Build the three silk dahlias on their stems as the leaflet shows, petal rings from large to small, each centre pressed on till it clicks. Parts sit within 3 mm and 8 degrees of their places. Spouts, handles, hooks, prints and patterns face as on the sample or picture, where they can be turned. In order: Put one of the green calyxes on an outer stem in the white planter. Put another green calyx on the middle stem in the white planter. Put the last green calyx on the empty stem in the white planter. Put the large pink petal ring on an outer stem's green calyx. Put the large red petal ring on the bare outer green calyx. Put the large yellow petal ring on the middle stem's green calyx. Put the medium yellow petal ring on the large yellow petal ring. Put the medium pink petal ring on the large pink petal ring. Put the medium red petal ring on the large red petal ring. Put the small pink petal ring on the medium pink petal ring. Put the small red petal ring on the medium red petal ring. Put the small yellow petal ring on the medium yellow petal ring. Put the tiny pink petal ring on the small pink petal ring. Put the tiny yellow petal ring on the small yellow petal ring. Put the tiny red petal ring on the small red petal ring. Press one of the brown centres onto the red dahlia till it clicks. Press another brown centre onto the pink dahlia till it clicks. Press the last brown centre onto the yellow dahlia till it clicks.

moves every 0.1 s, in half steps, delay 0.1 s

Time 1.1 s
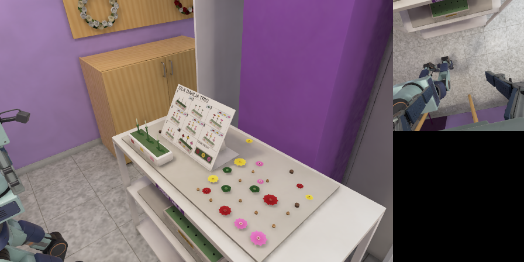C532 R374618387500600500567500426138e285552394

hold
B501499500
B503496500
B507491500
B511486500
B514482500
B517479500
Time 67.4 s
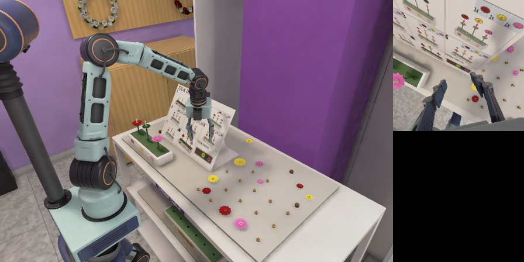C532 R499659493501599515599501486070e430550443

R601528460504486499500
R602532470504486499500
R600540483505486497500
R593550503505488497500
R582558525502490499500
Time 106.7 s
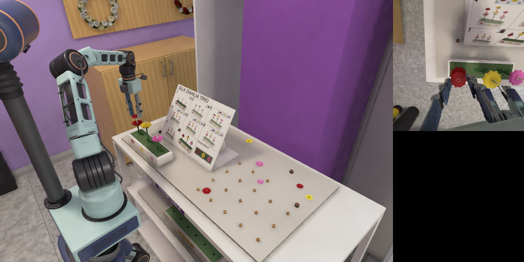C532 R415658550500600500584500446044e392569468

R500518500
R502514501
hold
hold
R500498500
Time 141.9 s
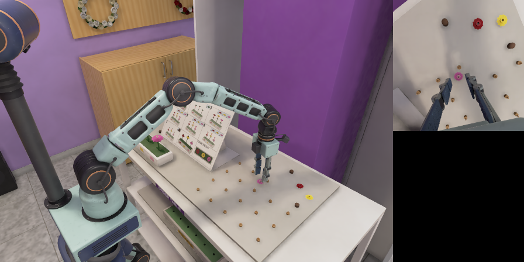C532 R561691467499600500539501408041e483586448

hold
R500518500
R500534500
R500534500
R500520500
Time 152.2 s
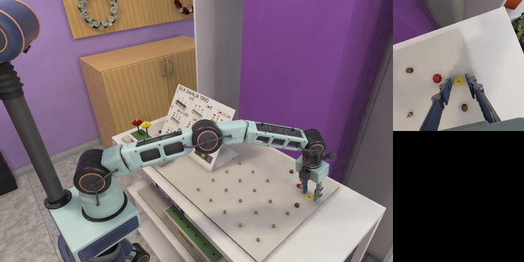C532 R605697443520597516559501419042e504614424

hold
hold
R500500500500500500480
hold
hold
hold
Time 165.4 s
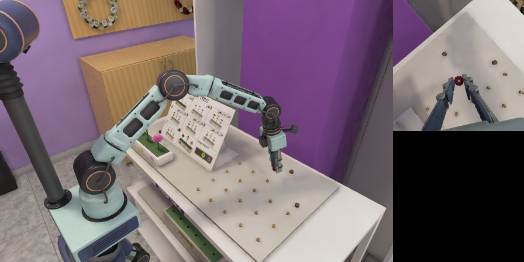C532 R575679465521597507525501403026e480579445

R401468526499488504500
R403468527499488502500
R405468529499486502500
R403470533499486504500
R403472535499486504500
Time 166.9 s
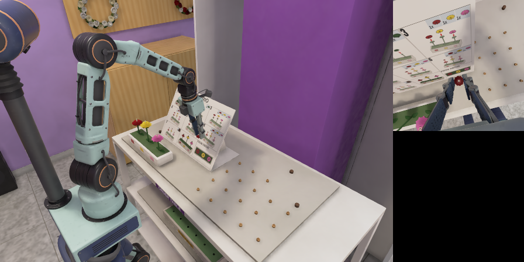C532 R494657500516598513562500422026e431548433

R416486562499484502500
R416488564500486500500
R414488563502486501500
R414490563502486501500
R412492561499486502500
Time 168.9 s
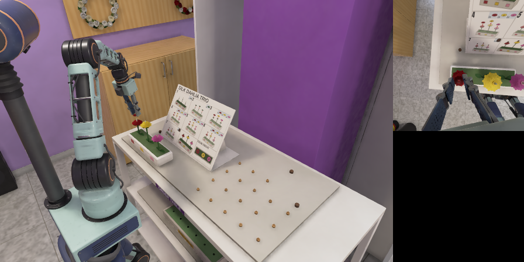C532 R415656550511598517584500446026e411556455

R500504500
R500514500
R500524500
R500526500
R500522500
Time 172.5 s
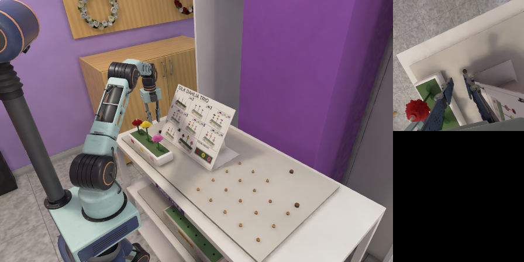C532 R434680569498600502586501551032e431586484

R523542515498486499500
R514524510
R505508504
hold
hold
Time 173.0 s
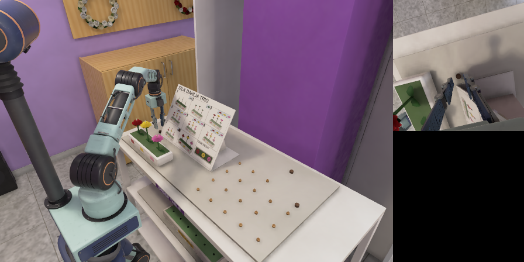C532 R439689573499600499577501564032e434594489

R500524500
R500546500
R499544498
R500522500
R500508500
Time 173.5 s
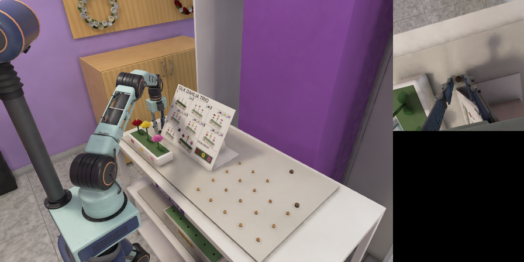C532 R439696573499600499577501564032e434596490

hold
R500500500
R500500500500500500476
R500500500
hold
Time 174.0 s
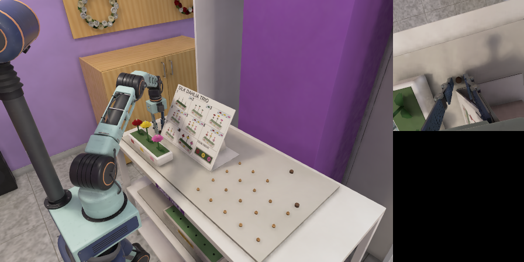C532 R439698572499600499577501564032e434597490

hold
hold
hold
hold
hold
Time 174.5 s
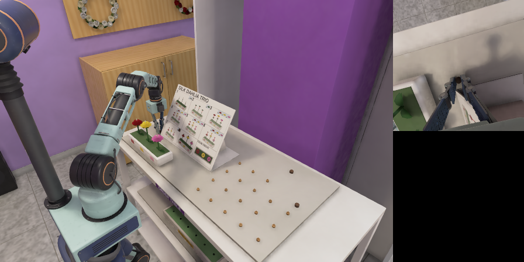C532 R439698572499600499577501564016e434597490

R500484500
R498466499500502500500
R493446496500510500500
R485436494500518500500
R478434490500526500500
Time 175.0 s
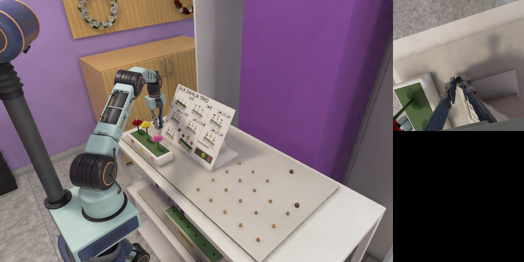C532 R438689572499600500580501560016e434593488

R475440485500532500500
R476444483498534499500
R478448481498534499500
R479452479500534500500
R479452478500534500500
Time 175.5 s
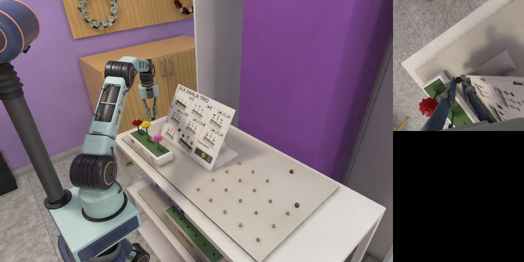C532 R432673568500600500594500533016e429582483

R480452476500532500500
R478454475498532501500
R473454470498534501500
R470456467500534500500
R461462460500534500500
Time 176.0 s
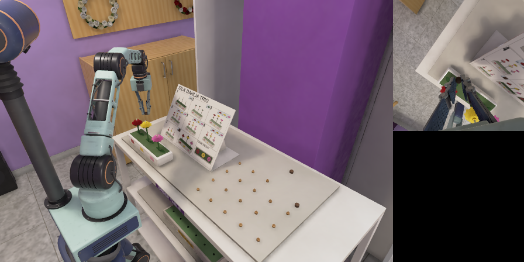C532 R426661561499600500600501504016e424572475

R457474455498530499500
R459492460498520499500
R469506469
R484508483
hold
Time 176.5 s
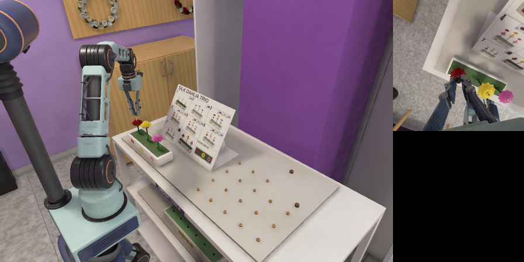C532 R416656550500600500598500482016e418563465

hold
hold
R500514500e493502504
R500526500
R498528501
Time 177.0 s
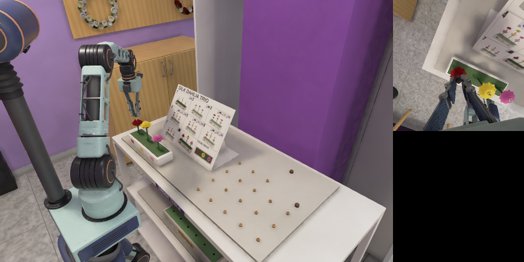C532 R415658550499600499598501482016e418563465

R502522501
R502516501
R500510500
hold
hold
R500510500
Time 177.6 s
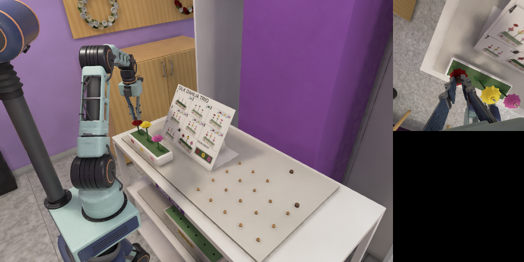C532 R415663550500600500598500482016e417564467

R500516500
R500520500
R500524500
R500524500
hold
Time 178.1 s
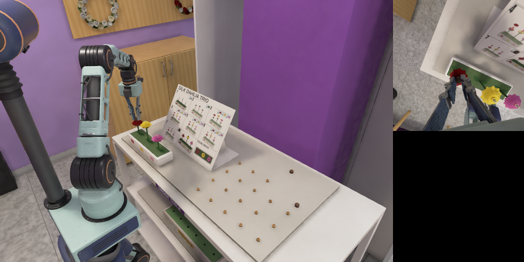C532 R415663550500600500598500482016e417564467

hold
R500510500
R500500500
R500496500
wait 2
R500496500500500500511
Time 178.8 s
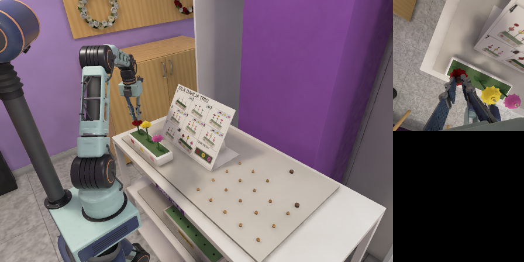C532 R415663550500600500598500482016e417564467

hold
hold
hold
R500492500
R500474500
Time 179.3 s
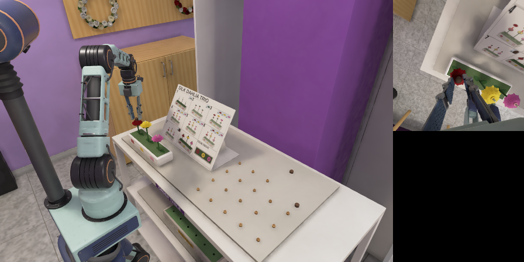C532 R415662550500600500598500482027e417564467

R517464490500502500504
R547464472
R575472457502504501500
R587478450502506501500
R592486445502508499500
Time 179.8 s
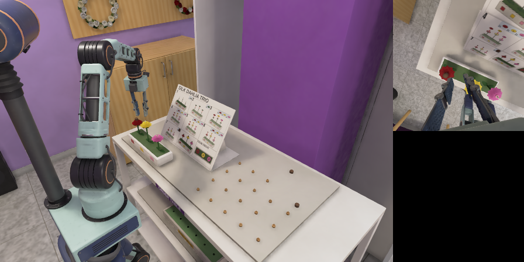C532 R427654544499600501598501480031e421559460

R594490445504510499500
R595492444504512499500
R593492443502512499500
R590496444503510497500
R593498443505512497500
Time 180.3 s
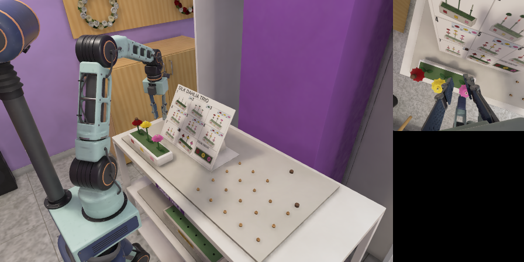C532 R453651529500600505596501471031e427552447

R593500441505512497500
R592500441505512497500
R590504440505514497500
R592506441505514497500
R589508442503514497500
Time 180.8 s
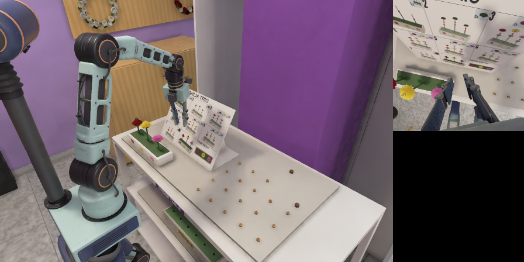C532 R479651512503599511591501459031e431548437

R590510440503514497500
R590512440505514497500
R590516440505514495500
R590518440505514495500
R588518444505512495500
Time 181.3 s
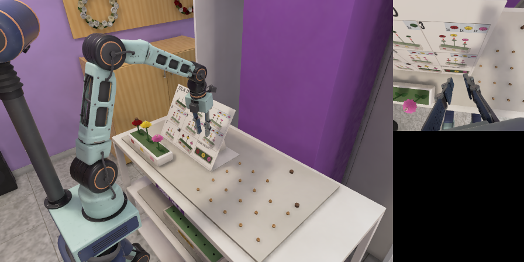C532 R504655496508599515585501447031e437549433

R594520447504512495500
R594520454503514497500
R598524461505514495500
R602528470505514495500e556530524
R602532483504514495500
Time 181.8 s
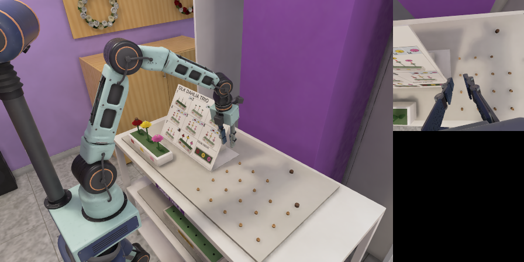C532 R528660484512598518579501438031e448553435

R602536491504512495500
R604538494504512495500
R602538498504512495500
R601538501504512495500
R599540501504510493500
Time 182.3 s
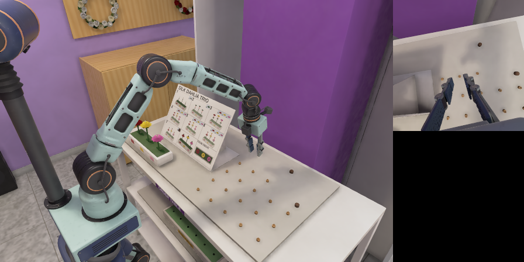C532 R556670481517597519571501429031e467566442

R601540501504510493500
R601542502504510495500
R599544501503508497500
R598544500503504497500
R585538501
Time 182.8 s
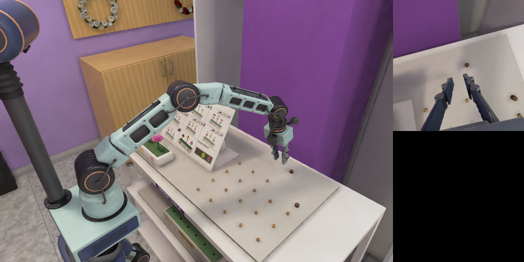C532 R586683481522596520564501423031e487588444

R565534499
R539524501
hold
hold
hold
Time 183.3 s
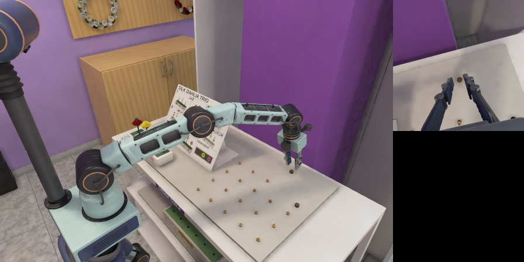C532 R598689481523595520564501423031e498611441

hold
R502526501
R500548500
R500544500
R500524500
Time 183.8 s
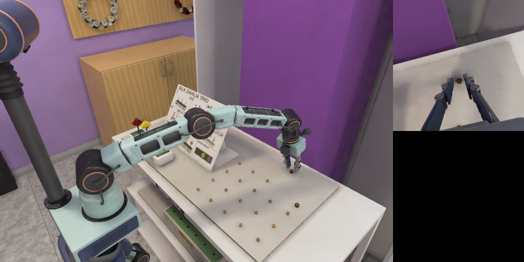C532 R598695481523595520564501423031e499612441

hold
hold
hold
R500500500500500500476
hold
hold
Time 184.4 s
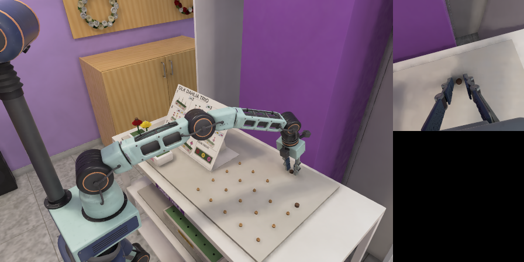C532 R598697481523595520564501423031e499613442

hold
hold
hold
hold
hold
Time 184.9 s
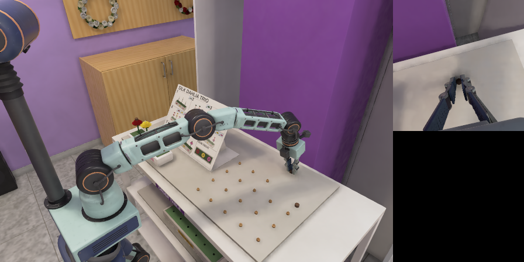C532 R598697481523595520564501423016e499613441

R500484500
R496468501
R470456502
R439454502
R413450505500498500500
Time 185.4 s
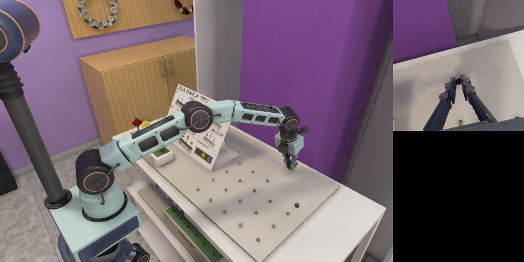C532 R594690481524595521564501423015e497606442

R401454503
R396460502497496503500
R394462501
R393464503499496504500
R394464501499496502500e423430493
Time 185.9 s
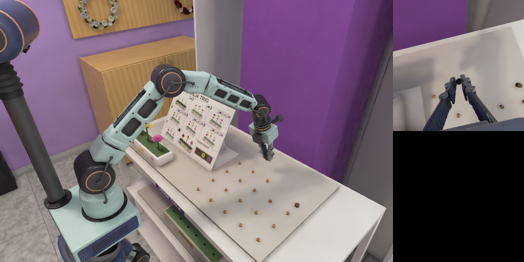C532 R570679481524595521566500425015e477574443

R394466501499496502500e422436490
R395466504499496504500
R396466502497496503500
R395468504497496503500
R394470508499496502500
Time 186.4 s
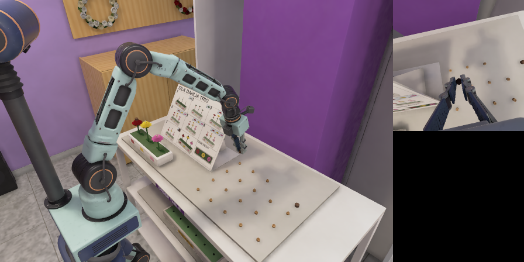C532 R541668482523595522569500427015e454556438

R395472512499496502500
R395476520499494504500
R396478531
R396482537499496502500
R397484540499496502500
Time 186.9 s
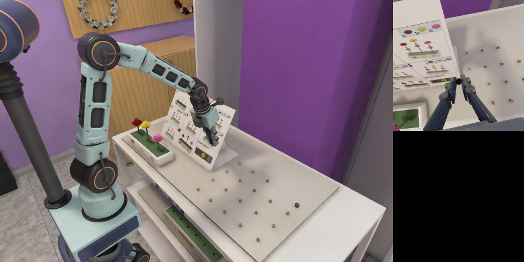C532 R509660488522595523572500430015e435547429

R399486542499496502500
R399486542499494502500
R397488542
R397488542499496502500
R399490542
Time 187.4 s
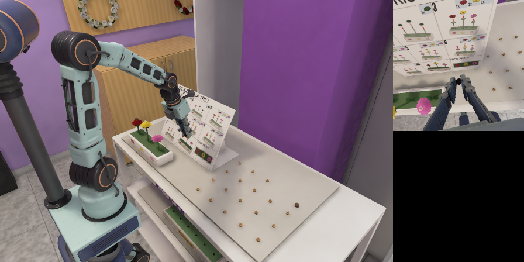C532 R480656499520595523574500433015e424544421

R399492540499496502500
R400494538
R402498537
R419504529
R442510521
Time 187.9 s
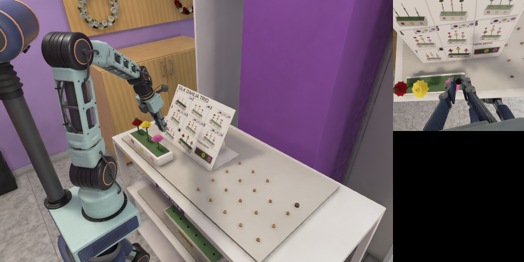C532 R455655509520595523576500435015e420544419

R468508512
hold
hold
hold
hold
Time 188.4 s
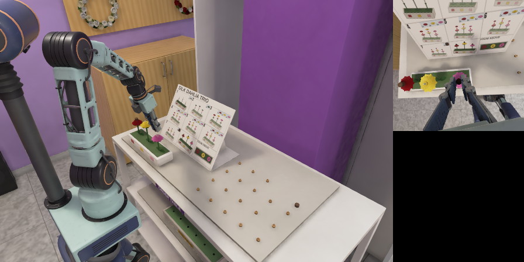C532 R447656511519595523576501435015e419544421

R500512500
R500524500
R500528500
R500524500
R500516500
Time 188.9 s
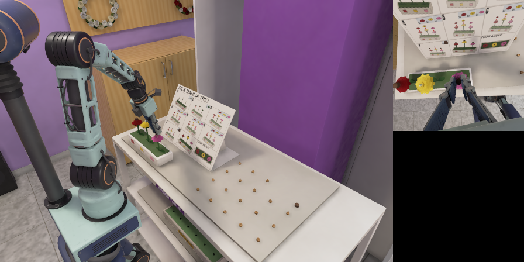C532 R447661511519595523576501435015e420544423

R500510500
R500506500
hold
hold
R500510500
R502516501
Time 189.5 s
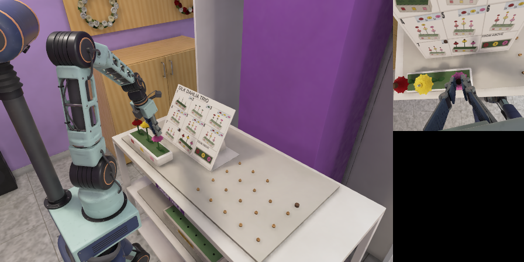C532 R447662511519595524576501435015e420544424

R501520502
R501524502
R501526502
hold
hold
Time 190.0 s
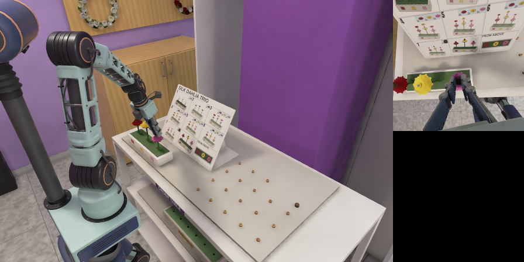C532 R447663511519595524576501435016e420544425

R501508502
R502500501
R502498501
hold
hold
R500498500500500500512
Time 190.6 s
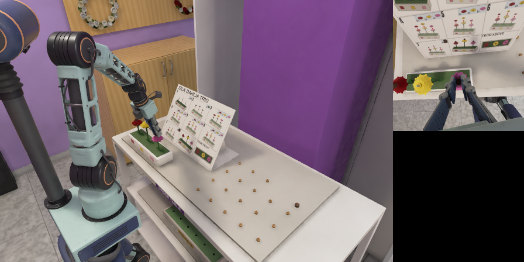C532 R447663511519595523576501435015e420544425

hold
R500498500
hold
R500490500
R500472500
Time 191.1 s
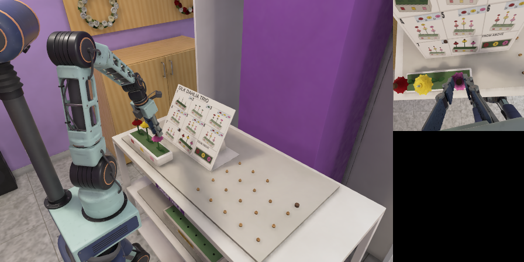C532 R447662511519595523576501435027e420544424

R517464490500500500504
R549470472
R578482458498500501500
R589494450497500503500
R591502449497500503500
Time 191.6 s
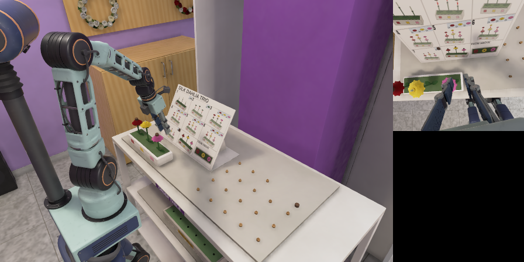C532 R460655505518596523576501435031e420543418

R594504447495500503500
R594504447495500503500
R591508449495498503500
R592510447493498502500
R594512447493500502500
